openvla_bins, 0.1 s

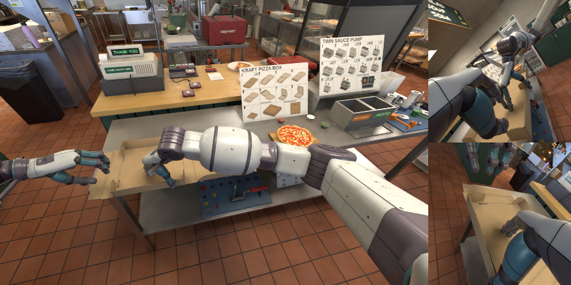R -214 143 714, 6 75 65, -82 -34 47, 119, tips 22 -9 152, 30 130 154, 6 130 154. L -399 110 607, 43 45 78, -74 68 2, 39, tips 22 -30 152, 30 -87 154, 6 -91 154. Base. Head -11 42. Camera 613, 0 -74 -67

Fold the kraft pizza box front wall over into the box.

128 128 128 128 128 128 247 128 128 128 128 128 128 128 128 128 111 137 131 130 123 119 80 128 128 128 128 128 128 128 128 128 128 128 128 128 128
